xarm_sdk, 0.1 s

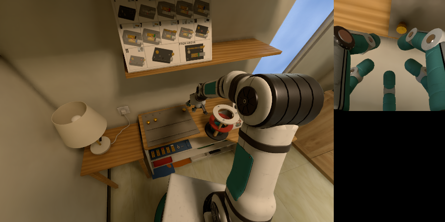R 654 132 189, 43 10 -90, 27 94 23, 46, tips 0 -32 146, 29 -9 146, 18 24 146, -18 25 145, -29 -9 146. Camera 19 203 817, 64 13 -75, 20 -98 0
arm.set_servo_cartesian([653.7, 132.2, 188.7, 165.7, 22.5, 158.5])
arm.set_gripper_position(246)
arm.move_thumb(0.0, -32.2, 146.5)
arm.move_index(28.7, -9.0, 145.8)
arm.move_middle(17.8, 24.3, 145.7)
arm.move_ring(-17.9, 24.5, 145.4)
arm.move_little(-28.8, -9.1, 145.8)

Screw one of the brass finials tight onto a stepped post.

arm.set_servo_cartesian([666.2, 145.4, 168.4, 172.5, 24.6, 175.9])
arm.set_gripper_position(267)
arm.move_thumb(0.0, -32.6, 147.1)
arm.move_index(31.2, -9.7, 146.5)
arm.move_middle(19.6, 26.1, 146.6)
arm.move_ring(-19.5, 26.7, 146.1)
arm.move_little(-31.4, -9.8, 146.6)
